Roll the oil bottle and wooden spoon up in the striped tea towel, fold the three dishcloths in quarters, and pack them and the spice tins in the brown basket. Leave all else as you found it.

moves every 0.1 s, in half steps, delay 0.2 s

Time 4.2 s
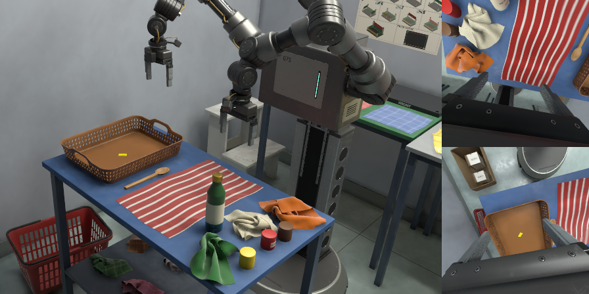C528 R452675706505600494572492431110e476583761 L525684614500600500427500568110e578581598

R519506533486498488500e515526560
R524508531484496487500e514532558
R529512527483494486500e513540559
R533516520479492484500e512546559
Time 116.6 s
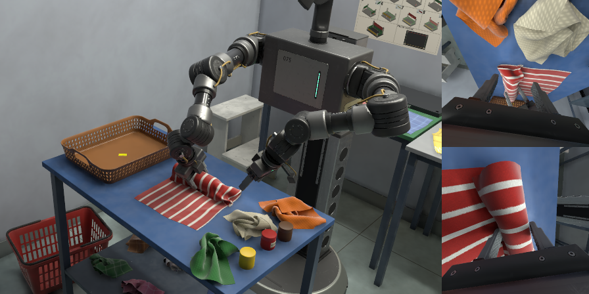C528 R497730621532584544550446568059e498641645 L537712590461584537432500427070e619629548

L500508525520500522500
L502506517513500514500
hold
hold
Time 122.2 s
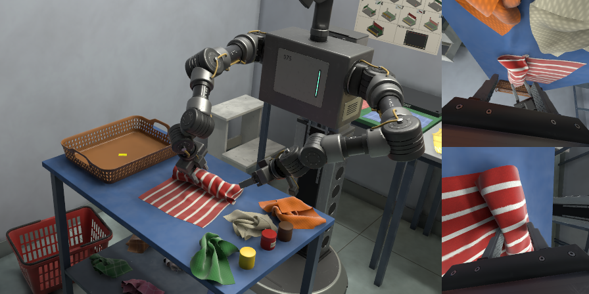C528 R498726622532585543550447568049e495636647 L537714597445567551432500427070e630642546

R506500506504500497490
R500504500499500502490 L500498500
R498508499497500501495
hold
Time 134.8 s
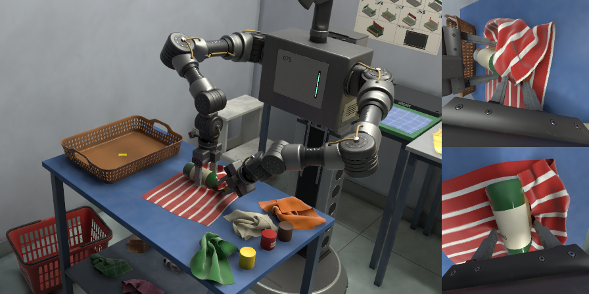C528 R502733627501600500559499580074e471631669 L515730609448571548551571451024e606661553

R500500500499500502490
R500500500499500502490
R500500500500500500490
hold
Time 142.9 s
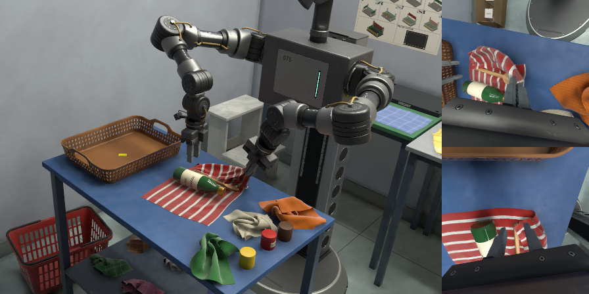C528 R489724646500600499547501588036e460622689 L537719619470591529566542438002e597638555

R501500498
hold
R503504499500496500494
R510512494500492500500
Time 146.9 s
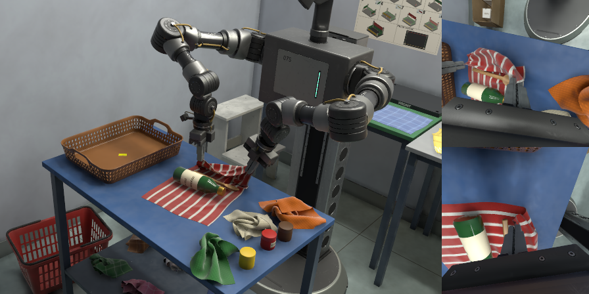C528 R496725650500600500543500590002e460622687 L539718621472592526568538437002e593635557

R510472549503510499500e491474534 L522492530491500488500
R517488548505508496500e494490524 L526504537495502484500
R522508548508506493500 L528516545501502482500
R524518549511506492500 L529522547503502481500
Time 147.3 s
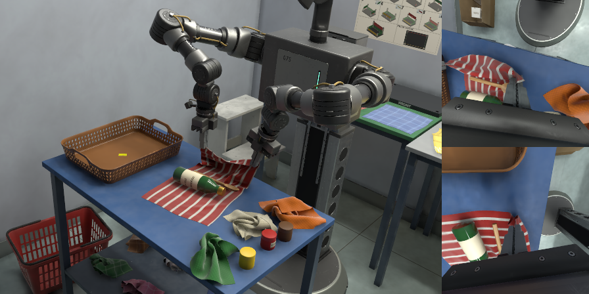C528 R498718661500600500549500587002e458616695 L543716629480596519570528434002e583629564

R525520550509506491500 L528522545505504482500
R527520551509504491500 L530522546505504482500
R526520548509504491500 L530524546503504481500
R522526539509504491500 L523528537506504480500
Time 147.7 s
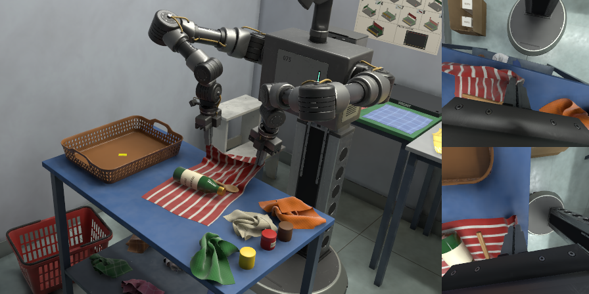C528 R503721672506600506553492584002e457619697 L549720638493598520572519433002e574631571

R514534528509504491500 L517534527509502482500
R512536520509504491500 L514536521511502483500
R513536518508502493500 L515538519511502483500
R514536521508502493500e499534493 L515538522511502483500e493538505
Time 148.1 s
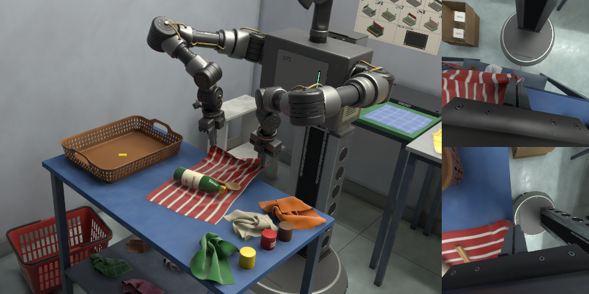C528 R508726680512598512555483582002e455626699 L554726647507597525572512432002e569638575

R513534523507502495500 L514532521509502487500
R508520515505502496500 L509518514505502491500
L504506505502500496500
hold
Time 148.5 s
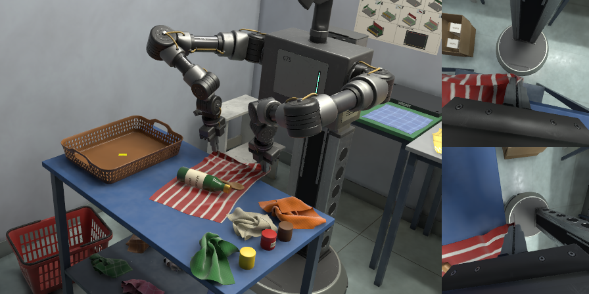C528 R510734685517597518555475580002e454634698 L557734651518593532572510432002e568646577

R501500498
R501500498500500500532 L500500500500500500532
L500500500
R500498500 L500498500
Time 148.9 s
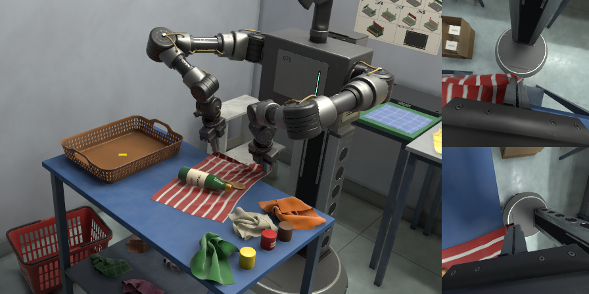C528 R511735685519597518555474579002e454635699 L558735651520592533572509432002e568648577

R500496500
R500492500499500502500 L501494498
R498476499497500505500 L501476494491494500500
R496456495494500508500 L499456488482490499500
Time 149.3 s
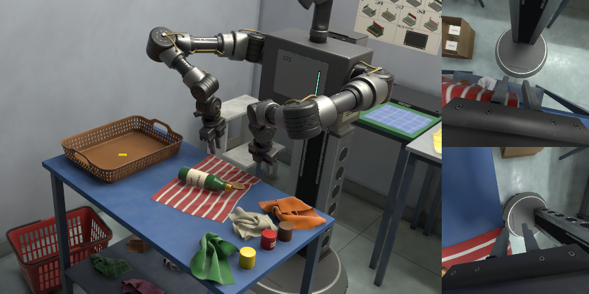C528 R511735685519596518555474579034e454635699 L558735651520592533572509432034e568647577

R497446494493500510500e507434495 L499446488478488499500
R495448493493500510500e531396471 L500448487478488499500
R490464485494498506500 L502462471484480500500
R486478475495498504500e509470500 L502478454490472501500
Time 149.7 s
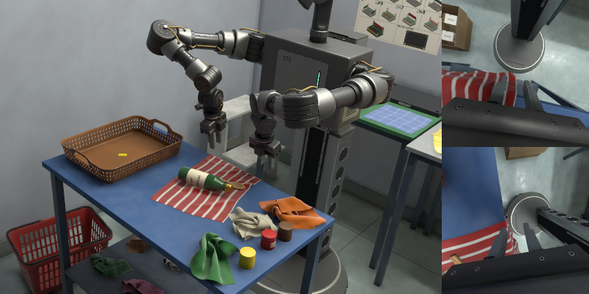C528 R510727684514598514556480580034e455626698 L557727649518595524577502436034e566638579

R487488470496498503500 L500484445492470502500
R484490471496498503500 L500484445490470501500
R485490474495498504500 L501482448490468501500
R486488475495500504500 L502482449492468502500
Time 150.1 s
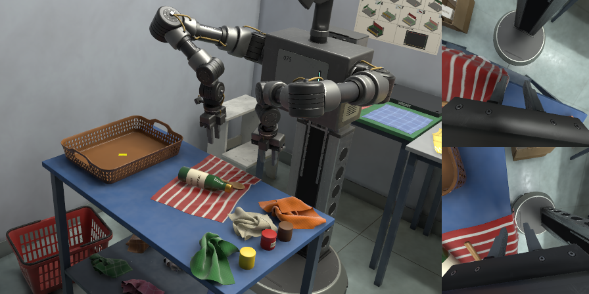C528 R507721680510599511556486582034e458615696 L558721641513598518587497451034e569631576

R487488473495498504500 L502484446492468502500
R486488472495498504500 L501484444492468502500
R486490472495498504500 L502484446492468502500
R485490474495498504500 L502482446490470501500
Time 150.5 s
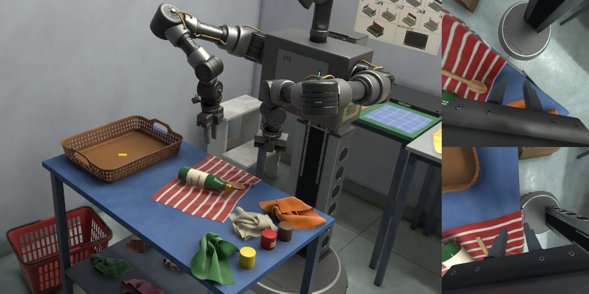C528 R504719674507599508556490583034e459613696 L558717630508599514596496473034e577626569

R485488474495498504500 L502482446490470501500
R486488472495498504500 L502482446492468502500
R486488472495500504500 L502484446492468502500e536474483
R486488472495500504500 L503484445490468501500e532474488
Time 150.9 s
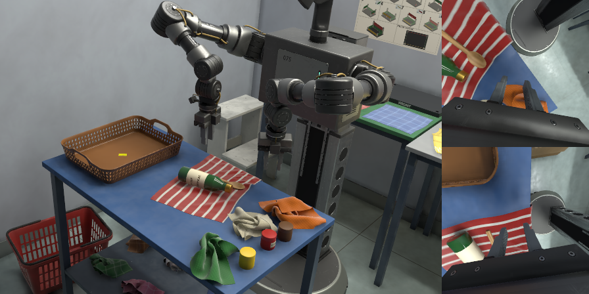C528 R501716668504600504555494584034e460610696 L558713618504600509600496497034e585622564

R487488473495498504500 L503482445490468501500e532476488
R488490475496498503500 L501484451492472502500e530474491
R491494484 L501490469495482502500e518478496
R496498495499500502500 L501496489497494501500
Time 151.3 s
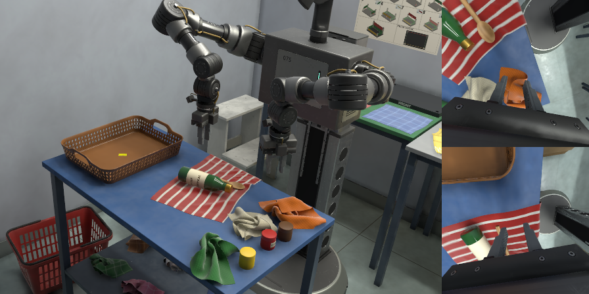C528 R498714662500600501554499584034e461608695 L558710606501600503598499521034e593617560

hold
hold
R507518479
R514536457
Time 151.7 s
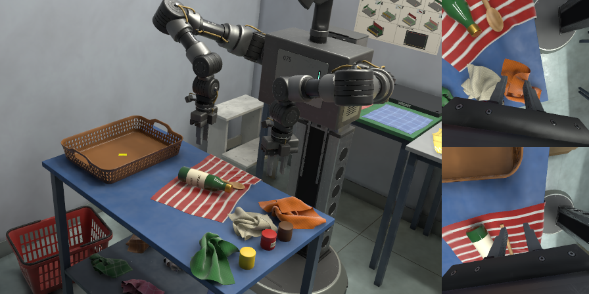C528 R497713660499600500554500584034e461607694 L559708602500600500596500529034e595614560

R517542448
R515542447498502499500e517534448
R516542449e517532452
R515542456e517534455 L501500503
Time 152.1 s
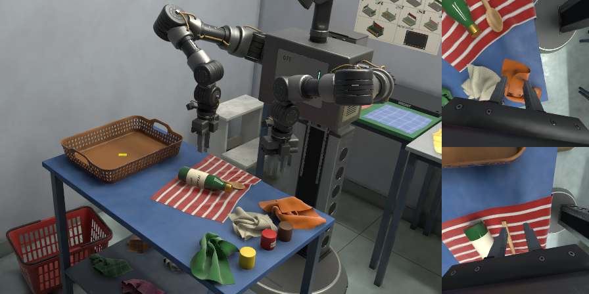C528 R499719653499600501554500584034e463613686 L559708602500600500596500529034e595614560

R510536469
R504532484
R502530492
R501530494e497534494
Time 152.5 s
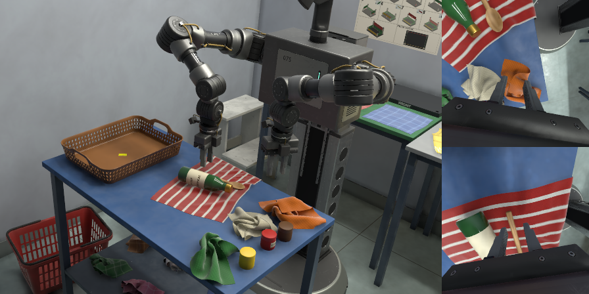C528 R502728643500600500554500584034e467620677 L559708602500600500596500529034e595614560

R501530494e491546500
R501528494
R502516496
R501506498500500500500
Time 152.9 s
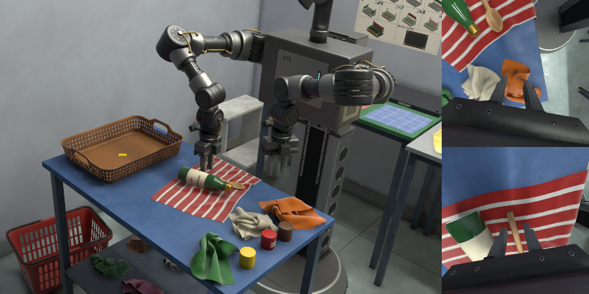C528 R502735642500600500554500584034e466628675 L559708602500600500596500529034e595614560

hold
hold
R499500502500500500466
hold
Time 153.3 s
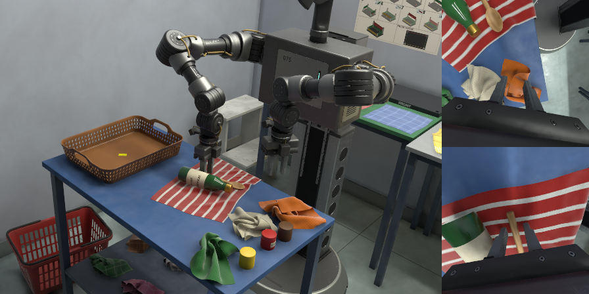C528 R502737641500600500554500584034e466630674 L559708602500600500596500529034e595614560

hold
hold
hold
hold
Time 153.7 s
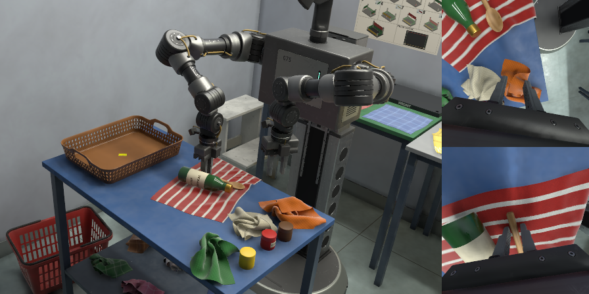C528 R502737641500600500554500584014e466630675 L559708602500600500596500529034e595614560

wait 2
R501476498
R501450498500502500500
R500440500
R502442501
